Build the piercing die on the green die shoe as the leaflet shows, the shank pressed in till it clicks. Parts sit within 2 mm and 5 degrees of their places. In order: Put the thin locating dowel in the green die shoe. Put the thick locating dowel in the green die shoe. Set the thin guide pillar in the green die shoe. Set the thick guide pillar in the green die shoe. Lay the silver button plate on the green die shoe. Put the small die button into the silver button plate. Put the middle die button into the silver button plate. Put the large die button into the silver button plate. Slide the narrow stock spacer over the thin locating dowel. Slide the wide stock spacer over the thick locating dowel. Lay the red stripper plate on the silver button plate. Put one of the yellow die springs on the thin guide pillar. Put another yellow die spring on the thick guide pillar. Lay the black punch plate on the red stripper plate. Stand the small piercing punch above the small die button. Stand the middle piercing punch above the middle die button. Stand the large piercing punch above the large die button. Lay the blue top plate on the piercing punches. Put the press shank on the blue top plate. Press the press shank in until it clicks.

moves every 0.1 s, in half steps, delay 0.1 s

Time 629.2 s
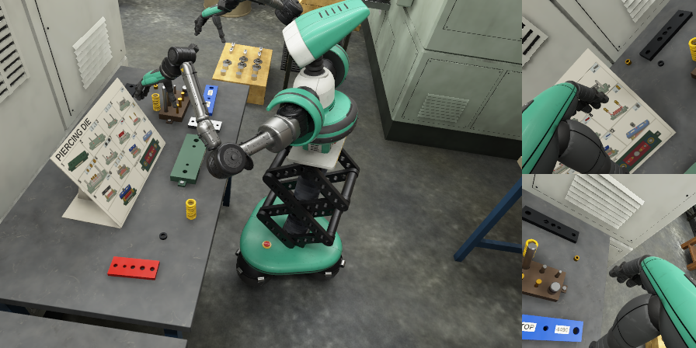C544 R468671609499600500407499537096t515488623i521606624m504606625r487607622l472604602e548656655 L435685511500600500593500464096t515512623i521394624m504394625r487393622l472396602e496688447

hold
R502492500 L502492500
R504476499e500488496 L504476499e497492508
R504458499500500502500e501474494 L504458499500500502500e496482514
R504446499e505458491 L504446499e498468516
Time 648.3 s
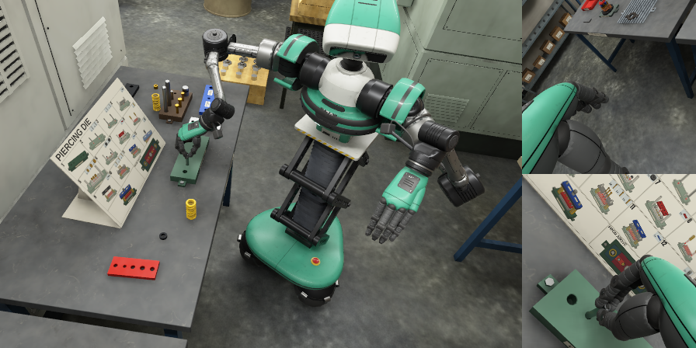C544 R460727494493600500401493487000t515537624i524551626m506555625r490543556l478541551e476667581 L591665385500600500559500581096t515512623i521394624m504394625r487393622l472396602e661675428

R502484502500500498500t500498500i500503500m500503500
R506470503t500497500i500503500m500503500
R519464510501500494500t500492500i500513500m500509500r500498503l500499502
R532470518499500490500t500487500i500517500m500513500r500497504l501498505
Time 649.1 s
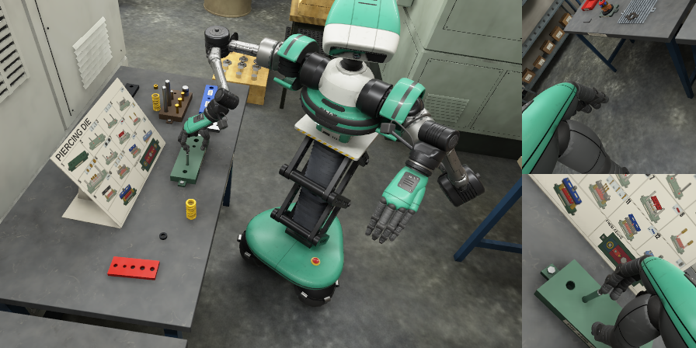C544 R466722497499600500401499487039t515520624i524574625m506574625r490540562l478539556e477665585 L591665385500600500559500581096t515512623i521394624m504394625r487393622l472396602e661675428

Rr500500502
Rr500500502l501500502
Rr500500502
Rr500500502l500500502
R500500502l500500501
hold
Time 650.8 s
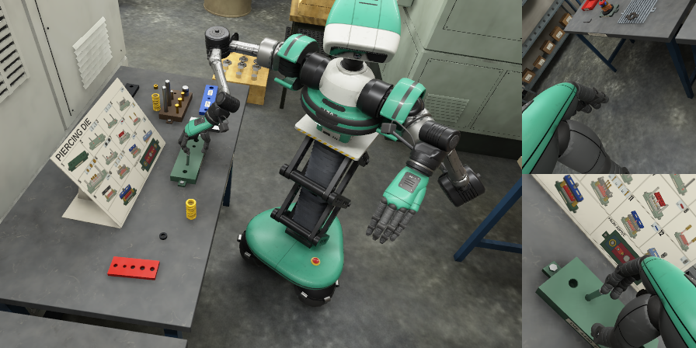C544 R466725497498600498401498487039t515519624i524573625m506574625r490540566l479539560e477666585 L592665385500600500559500581096t515512623i521394624m504394625r487393622l472396602e662675428

hold
hold
hold
R501502504i499501501
R501484504
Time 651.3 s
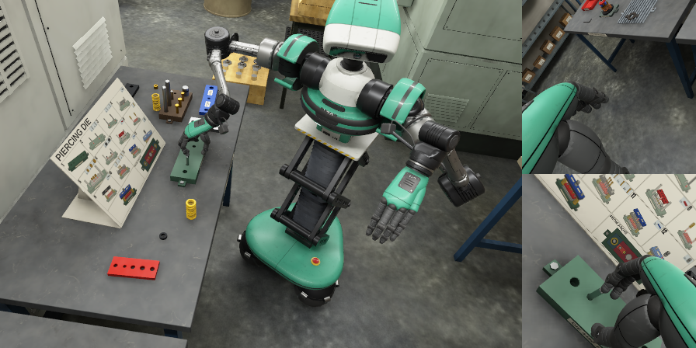C544 R466727497498600498401498486040t515519624i524574625m506574625r490540566l479539560e477667585 L592665385500600500559500581096t515512623i521394624m504394625r487393622l472396602e662675428

R500462502i499500501
R500448500
R500456500i501499499
R500470500
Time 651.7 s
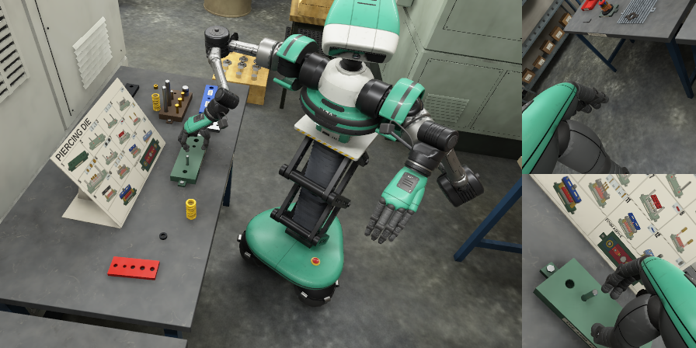C544 R466720498500600500401500487041t515519624i523575626m506574625r490540566l479539560e478665586 L591665385500600500559500581096t515512623i521394624m504394625r487393622l472396602e661675428

R500486500
hold
hold
hold
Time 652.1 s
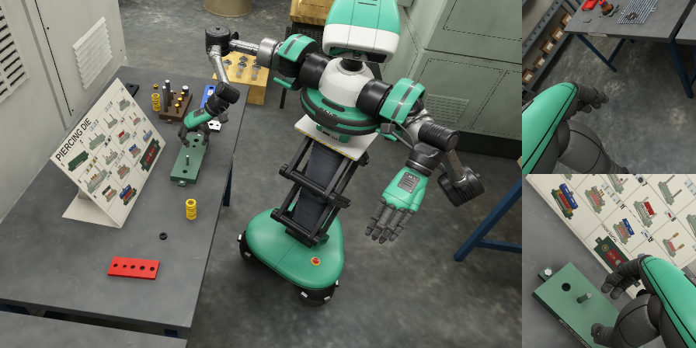C544 R466717498500600500401500487040t515519624i524574625m506574625r490540566l479539560e478665586 L591665385500600500559500581096t515512623i521394624m504394625r487393622l472396602e661675428

B500499499
B502492491
B504478477
B507462461
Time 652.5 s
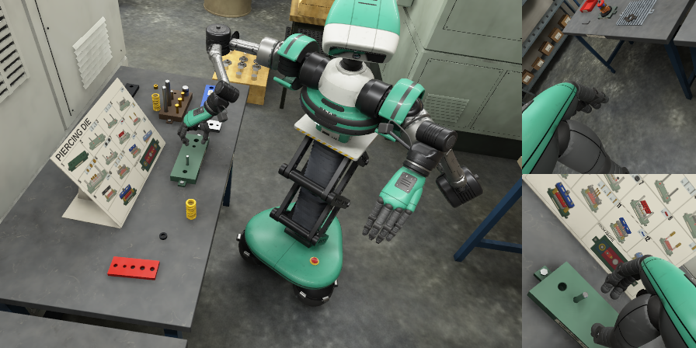C544 R465716500499600500401499488040t515519624i524574625m506574625r490540566l479539560e477665587 L588665385499600500560500580096t515512623i521394624m504394625r487393622l472396602e659675428

B508450449
B509445443
B508446444
B507453451
